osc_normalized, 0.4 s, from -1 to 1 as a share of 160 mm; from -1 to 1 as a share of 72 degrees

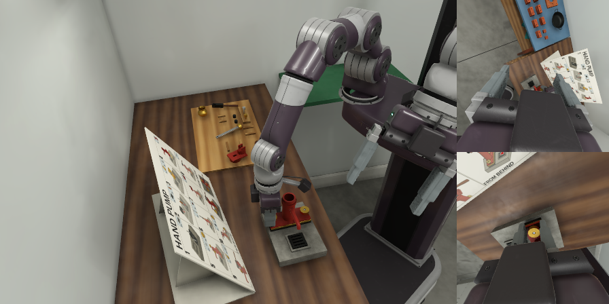R 501 -134 63, 0 0 -100, -62 -78 0, 29. L 518 142 402, 51 -5 -86, 42 -86 30, 94. Base. Camera 909 292 815, -43 -62 -66, -77 63 -8

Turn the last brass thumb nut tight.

[0.008, 0.035, -0.003, 0.002, -0.001, 0.572, 1.00, 0.000, 0.000, 0.000, 0.000, 0.000, 0.000, -1.00, 0.000, 0.000, 0.000]
